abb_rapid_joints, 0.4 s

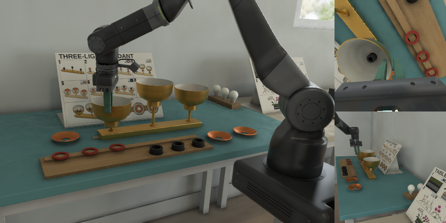R joints -52 46 72 -8 61 -4, 488 398 129, 10 -6 -99, -86 50 -12, 16. Torso joints 379. Base. Camera -441 705 416, 83 -47 -29, -48 -88 6
MoveAbsJ [-51.8,45.6,72.1,-7.5,61.4,-4.2], vmax, fine, tool0;
g_MoveTo 16.0;
Set_torso [378.7];
Set_base [0.0,0.0,0.0];

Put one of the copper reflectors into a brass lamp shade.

MoveAbsJ [-52.1,44.9,66.4,-6.8,68.1,-2.8], vmax, fine, tool0;
g_MoveTo 56.0;
Set_base [-0.1,0.0,0.0];
